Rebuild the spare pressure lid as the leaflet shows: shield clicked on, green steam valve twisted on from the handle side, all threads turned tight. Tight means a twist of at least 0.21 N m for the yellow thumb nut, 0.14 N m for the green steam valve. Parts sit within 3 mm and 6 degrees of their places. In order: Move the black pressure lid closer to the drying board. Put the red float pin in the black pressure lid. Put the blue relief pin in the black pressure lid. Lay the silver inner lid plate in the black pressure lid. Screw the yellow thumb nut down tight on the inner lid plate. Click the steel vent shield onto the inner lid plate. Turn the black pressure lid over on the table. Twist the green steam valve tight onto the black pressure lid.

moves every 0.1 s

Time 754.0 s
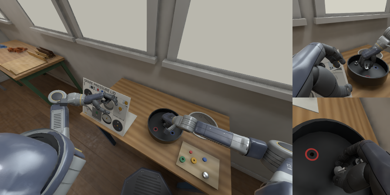C549 R534660331498600501453498588018t514530624i525562625m505563625r490543556l478542551e615593268 L454610331569569476438538431045t515483624i524423625m506423625r490460566l478461560e414625262

R501501499t503524491i497488496m500489496
Rt504527489i497486495m500487494
Rt504529488i497485495m500486494
hold
R501502499t502515496i498492498m500493498
R501502499500499500500t500499500i499500500m500499500
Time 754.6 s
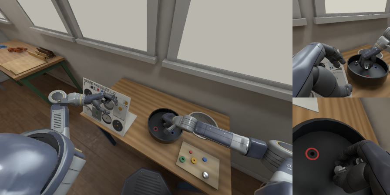C548 R534660332498600501453498588017t515531624i525562625m505563625r490543556l478542551e615593268 L454611331569569476438538431045t515483624i524423625m506423625r490460566l478461560e415625262

R501502499500498500500t500498500i499502500m500502500
R501502499500497500500t500497500i500503500m500503500
R500501498500497500500t500497500i500504500m500504500
R500500498500497500500t500495500i500506500m500505500r500499502l500499501
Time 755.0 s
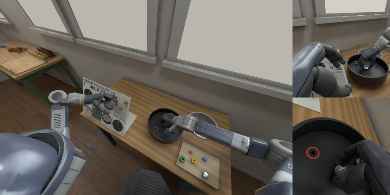C548 R535661332498600502450498586023t515528624i525565626m505566625r490543556l478542551e615592269 L454611331569569476438538431045t515483624i524423625m506423625r490460566l478461560e415625262

R500494498t500495500i499504500r501497503l500500503
R500483499500499500500t500495500m501502500r500498506l500499503
R500475499t500498500r500499504l501498506e505482506
R500474498t501500500r500500503e505480506
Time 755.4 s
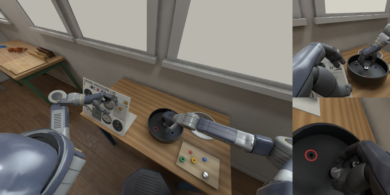C548 R535655331498600501448498585032t514523624i524570626m506570625r490540561l478540555e616587270 L454610331569569476438538431045t515483624i524423625m506423625r490460566l478461560e414625262

R506476492500498500500r500500502l500500503
R516481481500495500500r500500502l500500502
R526487470500493500500r500500502
R532491463500492500500r500500502
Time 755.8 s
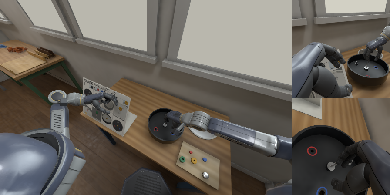C549 R541646324498600502442498582032t515523624i524570626m506570625r490540564l478539559e624578263 L454611331569568476438538431045t515483624i524423625m506423625r490460566l478461560e415625262

R534495460499491500500r500500502l501500501
R534499459499491499500r500500502e516454463
R533503461499491499500e508452470
R530506464499491500500e503456476
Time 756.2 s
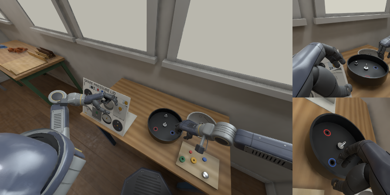C548 R556646307499600501431499573032t515523624i524570626m506570625r490540566l479539560e631560246 L454611331569569476438538431045t515483624i524423625m506423625r490460566l478461560e414625263

R528509467500492500500e501471475
R527515469500492499500e503500462
R525522471499492499500e502528453
R516526479499493500500e500533467
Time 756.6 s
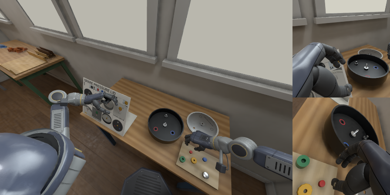C548 R569652294500600500424500565032t515523624i524570626m506570625r490540566l479539560e632558229 L454610331569569476438538431045t515483624i524423625m506423625r490460566l478461560e414625263

R507525489500494500500
R502516497
R500505500
hold
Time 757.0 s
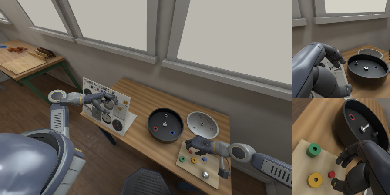C548 R570659291499600500420499560032t515523624i524570626m506570625r490540566l479539560e631566226 L454610331569569476438538431045t515483624i524423625m506423625r490460566l478461560e414624263

hold
R501510498t500503500i500497500m500497500
R501519498500500499500t500504499i500497499m500498499
R501518499t501514497i499492498m500493498r500501498l500500498
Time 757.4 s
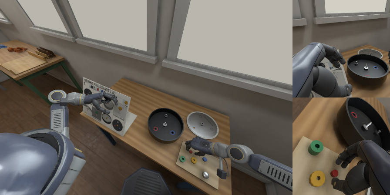C548 R571663291500600500420500560028t515525624i524568626m506568625r490540566l479539560e631569227 L454610331569569476438538431045t515483624i524423625m506423625r490460566l478461560e414624263

R500512500t500502500i500498500m500499500r500501500l500499500
R499506499t501511498i499494499m500494499r500500498l500500499
Rt499495502i500503501m500501501r500500501l500500501
hold
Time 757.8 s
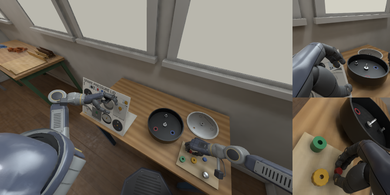C548 R571667291500600500420500561014t516534623i523563625m506563624r490540565l479539559e631571227 L454610331569569476438538431045t515483624i524423625m506423625r490460566l478461560e414624263

Rt499493502i501504501m500503501r500500501
Rt500502501i501497501m500497501
Rt500505500
Rt500506500i500494500m500495500
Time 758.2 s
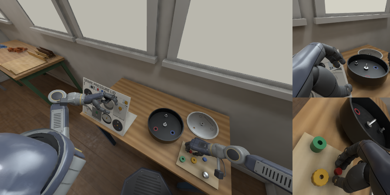C548 R571667291500600500420500561018t515531625i524564626m506563626r490541566l479539560e631571227 L454610331569569476438538431045t515483624i524423625m506423625r490460566l478461560e414624263

Rt500506499i500493499m500494499
Rt500503499i499496499m500498499
Rt500506498i499497499m500497499r500500499l500500499
Rt501510497i499496499m500496498r500500497l501500497
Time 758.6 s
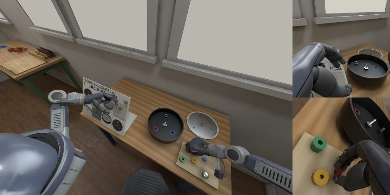C548 R571667291500600500420500561011t515534624i524559626m506560625r490541566l479539560e631571227 L454610331569569476438538431045t515483624i524423625m506423625r490460566l478461560e414624263

Rt501511497
Ri499495498m499495498r500500497
Rt501510497i499495498m499494498r500500497l501500498
R500498499l501500498
